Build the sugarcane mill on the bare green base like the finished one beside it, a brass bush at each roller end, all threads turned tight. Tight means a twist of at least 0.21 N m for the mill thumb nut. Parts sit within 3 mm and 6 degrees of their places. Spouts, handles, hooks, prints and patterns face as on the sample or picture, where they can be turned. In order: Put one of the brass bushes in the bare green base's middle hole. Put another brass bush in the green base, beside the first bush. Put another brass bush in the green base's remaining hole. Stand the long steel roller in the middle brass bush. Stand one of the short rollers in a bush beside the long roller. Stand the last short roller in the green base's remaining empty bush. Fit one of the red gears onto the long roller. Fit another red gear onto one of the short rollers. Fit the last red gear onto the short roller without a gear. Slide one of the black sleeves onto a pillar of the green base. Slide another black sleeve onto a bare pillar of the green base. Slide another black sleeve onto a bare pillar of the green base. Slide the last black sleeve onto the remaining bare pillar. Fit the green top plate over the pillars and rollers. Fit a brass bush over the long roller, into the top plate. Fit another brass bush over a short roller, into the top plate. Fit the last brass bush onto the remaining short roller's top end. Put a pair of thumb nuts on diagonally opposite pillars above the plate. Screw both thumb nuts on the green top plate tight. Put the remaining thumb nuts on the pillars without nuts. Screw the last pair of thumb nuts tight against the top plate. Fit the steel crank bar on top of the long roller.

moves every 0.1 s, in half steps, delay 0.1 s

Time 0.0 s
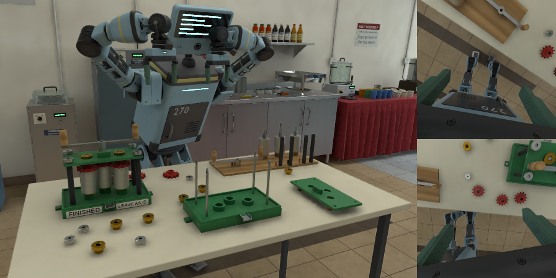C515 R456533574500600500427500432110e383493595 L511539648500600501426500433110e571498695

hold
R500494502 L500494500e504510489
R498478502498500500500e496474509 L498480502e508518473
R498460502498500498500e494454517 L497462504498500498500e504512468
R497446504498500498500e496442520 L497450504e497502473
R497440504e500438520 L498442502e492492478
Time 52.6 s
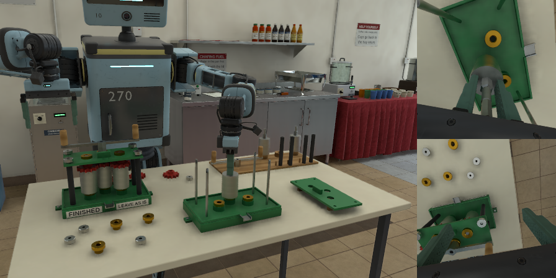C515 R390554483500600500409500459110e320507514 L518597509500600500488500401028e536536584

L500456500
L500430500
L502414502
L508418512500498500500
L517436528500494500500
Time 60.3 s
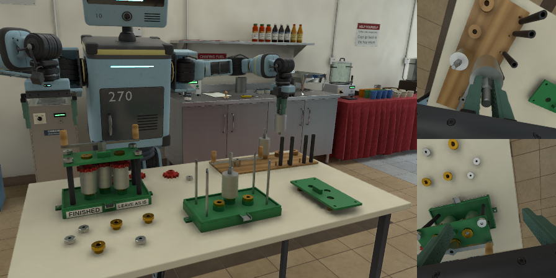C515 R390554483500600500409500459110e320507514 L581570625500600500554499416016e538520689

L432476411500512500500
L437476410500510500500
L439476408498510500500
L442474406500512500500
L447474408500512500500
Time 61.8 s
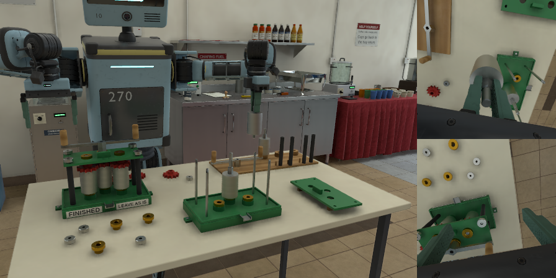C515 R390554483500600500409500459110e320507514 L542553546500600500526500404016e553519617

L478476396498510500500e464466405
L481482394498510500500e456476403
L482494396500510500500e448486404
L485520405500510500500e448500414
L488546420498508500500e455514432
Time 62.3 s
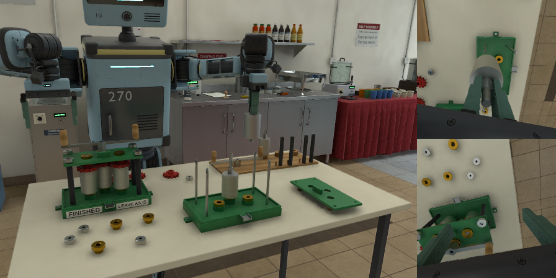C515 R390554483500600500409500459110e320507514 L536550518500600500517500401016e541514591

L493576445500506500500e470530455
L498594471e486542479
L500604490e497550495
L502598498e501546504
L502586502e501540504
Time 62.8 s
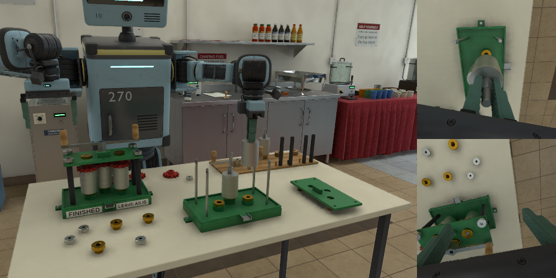C515 R390554483500600500409500459110e319507514 L534574506500600499514499401016e537526584

L501572504e501534504
L502548502e500522502
L502530502e498514502
L500512502e498506502
hold
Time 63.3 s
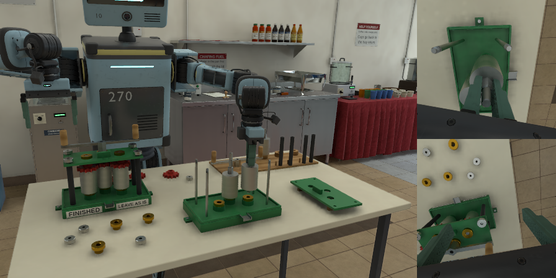C515 R390554483500600500409500459110e319507514 L535590507500600500514500401016e536532585

hold
hold
hold
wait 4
L498500502498498500500
L498506502
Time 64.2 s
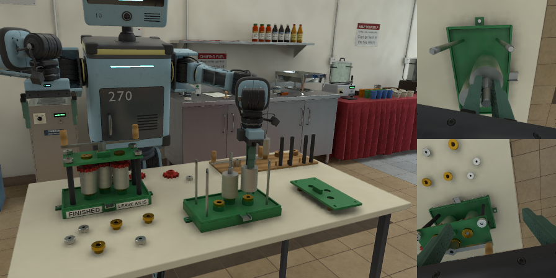C515 R390554483500600500409500459110e320507514 L534591507500600499514499401016e536532585

L498510502500498500500
L498508500
L498508500
L500508500
L500510502
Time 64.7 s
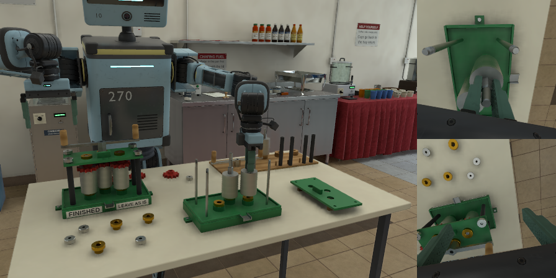C515 R390554483500600500409500459110e320507514 L534595507500600499515499401016e536534585

L498510502
L498508500
L500502500
hold
hold
hold
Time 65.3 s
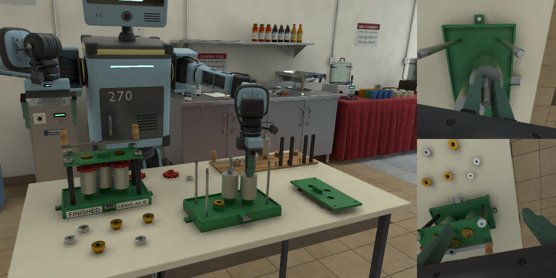C515 R390554483500600500409500459110e320507514 L534598507500600499515499401016e536535585

L500502500500500498512
hold
hold
hold
L500496500
L500480500
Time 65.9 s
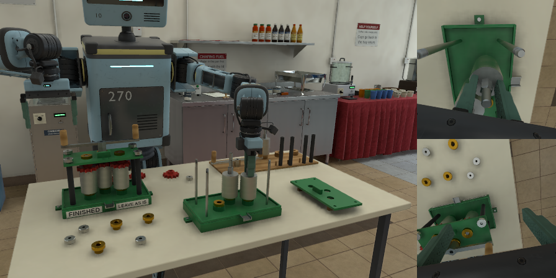C515 R390554483500600500409500459110e320507514 L534598507500600499515499401028e536535584

L500460500
L500438502
L500426508
L508434532500502500500
L516452560500504500500
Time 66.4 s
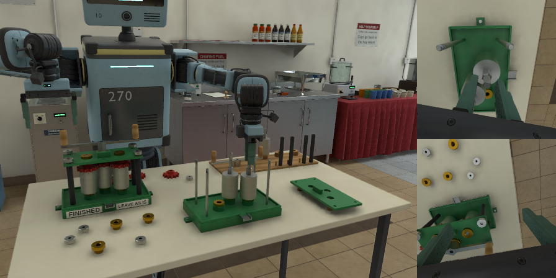C515 R390554483500600500409500459110e320507514 L534584508501600499515499401028e539529588

L524468584500506502500
L525478597502506502506
L524486601502506500500
L524490601502508500500
L524494601502508500500
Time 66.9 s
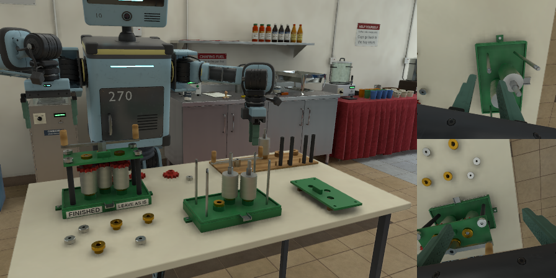C515 R390554483500600500409500459110e320507514 L541577533501600499509499400034e552527613

L526496601500506500500
L526498601500506502500
L526498601502506502500
L526498601502506500500
L524500601502506500500
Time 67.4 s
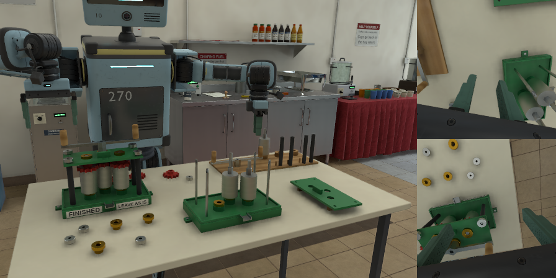C515 R390554483500600500409500459110e320507514 L548576561500600499503499400034e556526641

L524500601502508500500
L526500601500508500500
L526502601500506500500
L524504601502506500500
L524504601502506500500
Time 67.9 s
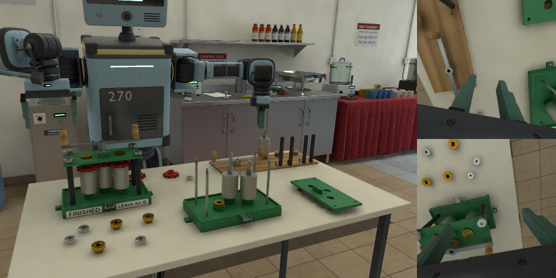C515 R390554483500600500409500459110e320507514 L555576588500600499497499400034e550522669

L526504601500506500500e455492591
L527506599500506500500e450496586
L525508599500506500500e448494577
L524510601502506500500e444492572
L527510599500508500500e444492566
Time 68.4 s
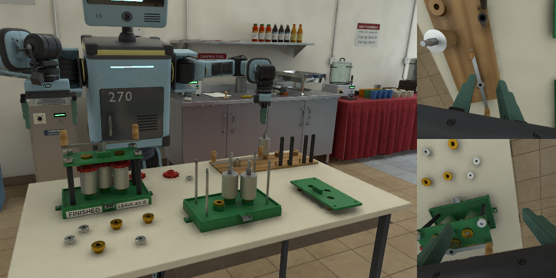C515 R390554483500600500409500459110e319507514 L562578616500600499490499400034e536520692

L525518597502508500500e448492555
L524520591502506500500e450494547
L519526575500504500500e460496535
L515530558500504500500e471498523
L510528533e485500511
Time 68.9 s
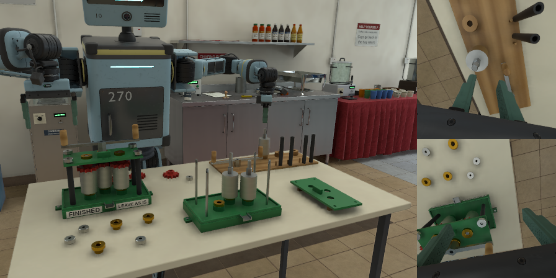C515 R390554483500600500409500459110e319507514 L568583639500600499485498401034e524519704

L503530513e498502502
L502516502
L500504500
hold
hold
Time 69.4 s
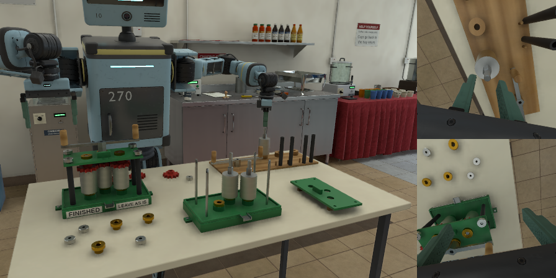C515 R390554483500600500409500459110e320507514 L569588642500600499484499401034e523519704

hold
hold
L500500498
L500502498
hold
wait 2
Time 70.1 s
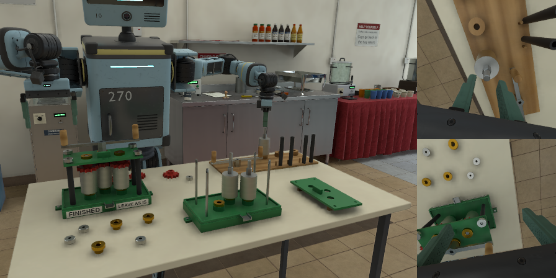C515 R390554483500600500409500459110e320507514 L569589642500600499484499401034e524519704

L502518500
L502540498
L502554498500498500500
L502556498e512510490
L500546500
